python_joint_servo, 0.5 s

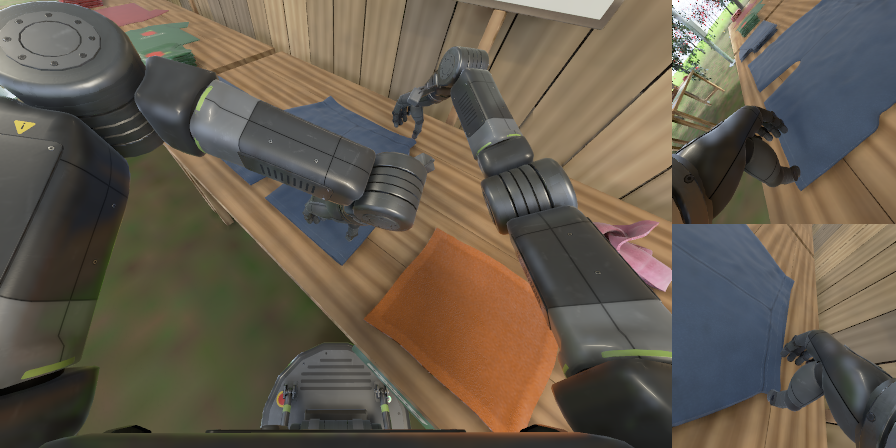R joints 85 13 -35 35 47 -68 -27, 763 -213 865, 7 -11 -99, 85 53 0, 58, tips 15 11 124, 21 83 126, 4 83 125, -12 83 122, -27 86 109. L joints 116 4 -104 112 81 -103 145, 409 -5 875, 0 0 -100, -76 -65 0, 57, tips 15 -11 124, 21 -83 125, 4 -83 125, -12 -84 122, -28 -85 109. Torso joints 191. Base. Head 0 47. Camera 148 -2 1262, 56 0 -83, 0 -100 0
right.servo_j([1.478, 0.231, -0.604, 0.617, 0.826, -1.184, -0.474])
right.gripper.move(0.058)
right.move_thumb(0.015, 0.011, 0.124)
right.move_index(0.021, 0.083, 0.126)
right.move_middle(0.004, 0.083, 0.125)
right.move_ring(-0.012, 0.083, 0.122)
right.move_little(-0.027, 0.086, 0.109)
left.servo_j([2.033, 0.063, -1.809, 1.950, 1.420, -1.801, 2.537])
left.gripper.move(0.057)
left.move_thumb(0.015, -0.011, 0.124)
left.move_index(0.021, -0.083, 0.125)
left.move_middle(0.004, -0.083, 0.125)
left.move_ring(-0.012, -0.084, 0.122)
left.move_little(-0.028, -0.085, 0.109)
torso.move(0.191)
base.move(0.000, 0.000, 0.000)
head.move(-0.001, 0.822)

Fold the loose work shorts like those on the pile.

right.servo_j([1.480, 0.226, -0.603, 0.601, 0.825, -1.175, -0.482])
right.move_thumb(0.015, 0.010, 0.125)
right.move_little(-0.027, 0.085, 0.110)
left.servo_j([2.003, 0.035, -1.821, 1.932, 1.413, -1.803, 2.578])
left.move_index(0.021, -0.083, 0.126)
left.move_little(-0.027, -0.085, 0.110)
head.move(0.001, 0.821)
